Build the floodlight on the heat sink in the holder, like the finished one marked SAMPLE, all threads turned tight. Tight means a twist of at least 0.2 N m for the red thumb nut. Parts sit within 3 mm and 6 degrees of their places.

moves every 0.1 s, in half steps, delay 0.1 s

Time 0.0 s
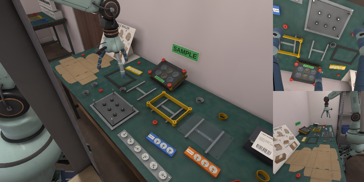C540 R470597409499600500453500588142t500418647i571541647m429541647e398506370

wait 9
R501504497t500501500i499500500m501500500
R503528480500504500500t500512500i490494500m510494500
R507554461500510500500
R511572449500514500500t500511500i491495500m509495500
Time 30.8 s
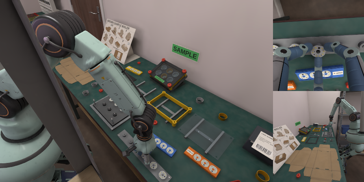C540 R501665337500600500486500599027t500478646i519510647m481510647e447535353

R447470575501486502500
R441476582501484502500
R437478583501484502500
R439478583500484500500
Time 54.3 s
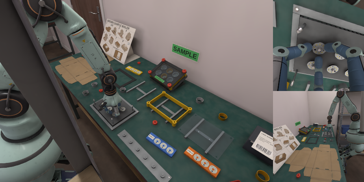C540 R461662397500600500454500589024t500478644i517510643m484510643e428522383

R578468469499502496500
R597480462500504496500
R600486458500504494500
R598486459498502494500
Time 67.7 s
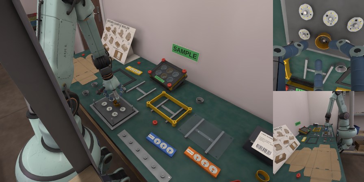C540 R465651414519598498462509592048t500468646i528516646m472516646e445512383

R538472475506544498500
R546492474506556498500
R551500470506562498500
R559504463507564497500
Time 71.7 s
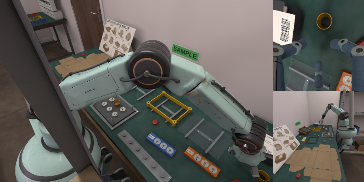C540 R604656323543590509416543467055t500464646i531518646m469518647e506553338

R561508462511560494500
R544516475507542495500
R527522486503524497500
R512516493501510497500
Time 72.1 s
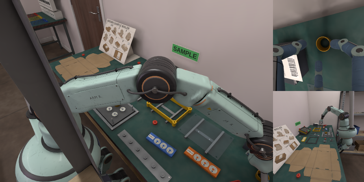C540 R615658315547588498412547503055t500464646i531518646m469518647e510564336

hold
hold
hold
R507514502
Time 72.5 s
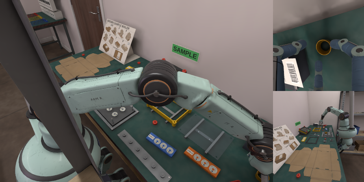C540 R616660315548588497412548506055t500464646i531518646m469518647e511566336

R511526502
R513528501
R511524500
R509520501
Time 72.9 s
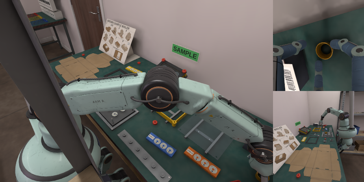C540 R619665315547588497412548505055t500464646i531518646m469518647e513571336

R509516501
hold
R502504499
hold
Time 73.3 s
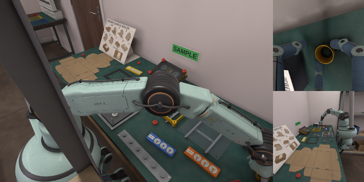C540 R620668315548588497412548505055t500464646i531518646m469518647e514576336

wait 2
R500502500
R500504500
R500504500
R500504500
R500506500
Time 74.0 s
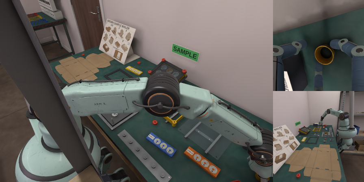C540 R620668315548588497412548505055t500464646i531518646m469518647e514576335

R500506500
R500500500
hold
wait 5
R497498499
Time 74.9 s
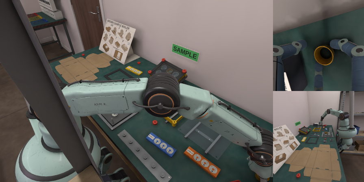C540 R620669315548588497412548505055t500464646i531518646m470518646e514576335

R497496499t500504500i497498500m503498500
hold
R500498500
Rt500502500i496498499m504497499
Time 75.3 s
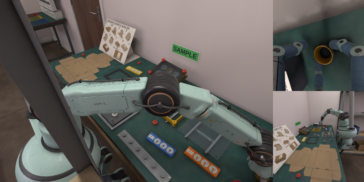C540 R620668315548588497412548505049t500468646i529516646m472516646e514576335

Rt500499500i500501500m500500501
Rt500502500i496498499m504498499
Rt500503500i495498499m505498499
R500502500t500505499i494497499m506497498
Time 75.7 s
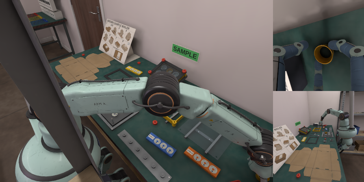C540 R620668315548588497412548505045t500470646i527515646m474515646e514576335

R500506500t500504499i493497498m507497498
Rt500503499m507497498
hold
Ri494498499
hold
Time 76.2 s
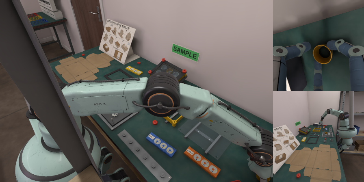C540 R620669315548588497412548505040t500474645i526513646m474513646e514576335

hold
hold
hold
R488500507
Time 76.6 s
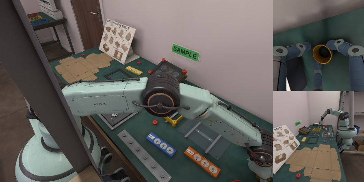C540 R620669315548588497412548505040t500474645i526512646m474513646e514576335

R476500515
R471500519
R473498519
R473500519
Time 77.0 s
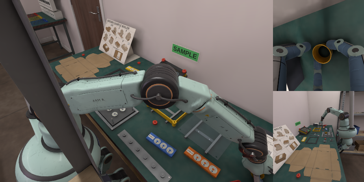C540 R615669318548588497412548505039t500474645i526512646m475512646e513570337

R471500519
R471498519
R473498519
R473500519
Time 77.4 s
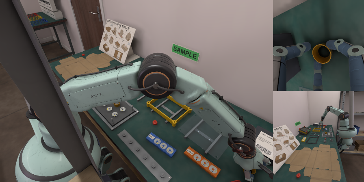C540 R609668322548588497412548505039t500474645i526512646m475512646e511563340

R473500519
R472500517
R474500516
R483500511
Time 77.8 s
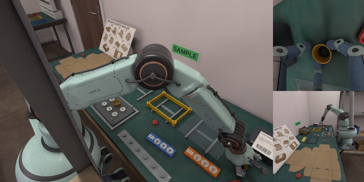C540 R602668326548588497412548506039t500474645i526512646m475512646e508557344

hold
Rt500497501i497501499m503501499
Rt500492501i502505500m497504500
Rt500489502i506507501m493506501
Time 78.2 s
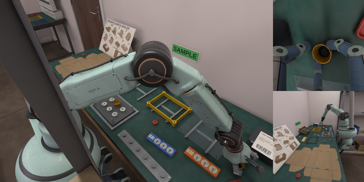C540 R601668327548588497412548505041t500473645i526512646m474513646e508556344

Ri506506501m493506501
hold
Rm498502500
hold
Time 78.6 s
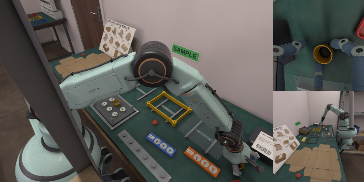C540 R601668327548588497412548505058t500463647i532519647m467519647e508556344

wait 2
R500480500
R500462500
R498462501499494503500
R498472501496486508500t500505500i496497500m504497500
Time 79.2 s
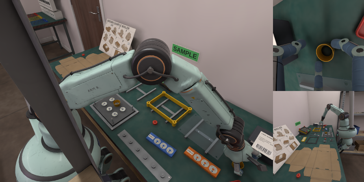C540 R601664327548588497412548505059t500463647i532519647m468519647e507553344

R499484498493478511500t500507498i491495497m508495498
R499492498492472514500t500504500i496498500m504498500
R500496500493468515500t500508498i490494497m509495498
R500496500493468515500t500514496i484490494m516491494
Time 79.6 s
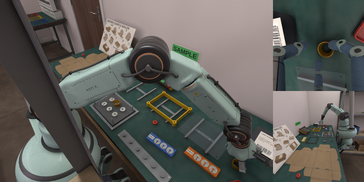C540 R601660327540592501409540486046t500468646i527516646m473516646e507553343

R499494498493470515500t500499501i502501501m498501501
R499494498493468515500t500494502
R498496501493468515500
R500494500493468515500m495503501
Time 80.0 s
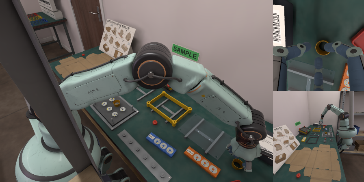C540 R600659327530595504411529466038t500472646i523513645m477514645e508556341

R500494500493470515500
R498494501493470515500
R499496503493470515500
R500496500493468515500
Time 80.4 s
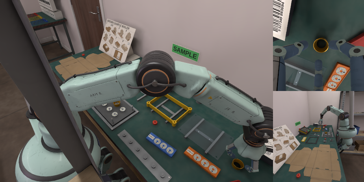C540 R599658327517598504419517444048t500468647i528516647m472516646e510562341

R500498500493468515500
R500500500493470515500
R498508501494474513500
R498514501495482510500
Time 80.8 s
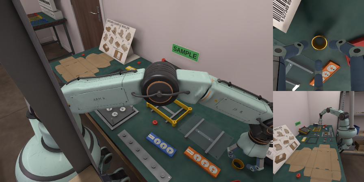C540 R599657327505600502434505425049t500468647i528516647m472516646e514572340

R501510502498490505500
R500506500
hold
R500500500
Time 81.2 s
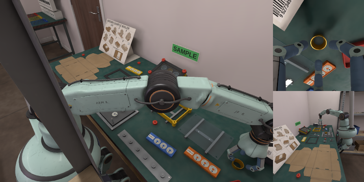C540 R599659327500600500441500420049t500468647i528516647m472516646e515577340

R501502502
R503518501
R504534500
R504538499
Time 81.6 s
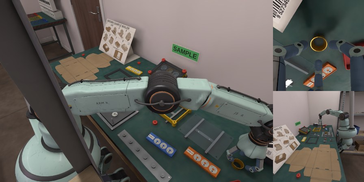C540 R599663327500600500440500420049t500468647i528516647m472516646e516580340

R502534499
R500524500
R500518500
R500510500
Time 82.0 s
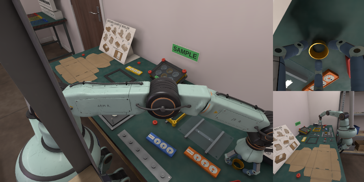C540 R599668327500600500440500420049t500468647i528516647m472516646e516584340

hold
hold
Rt500506500i495497500m504498500
hold
Rt500506500m504498500
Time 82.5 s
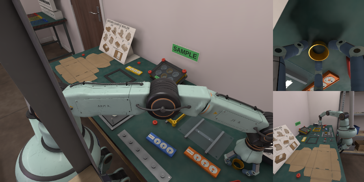C540 R599669327500600500440500420047t500469647i527516647m472516646e516584340

Rt500506500i495497500m504498500
Rt500506500i495497500m504498500
Rt500501499i499500499m501499500
Rt500504498i495497497m504497498
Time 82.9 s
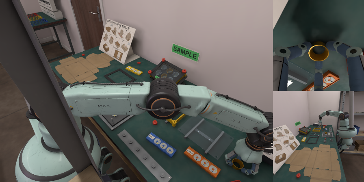C540 R599669327500600500440500420036t500475647i523513647m476514647e516584340

Rt500507497i491495496m508495497
Rt500510496i488493495m511493495
hold
hold
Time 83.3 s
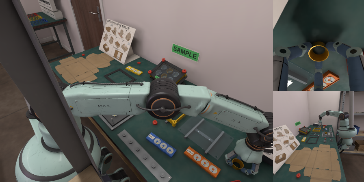C540 R599669327500600500440500420034t500476646i521513646m477514646e516584340

R500474500
R500446500
R500422500
R500412500
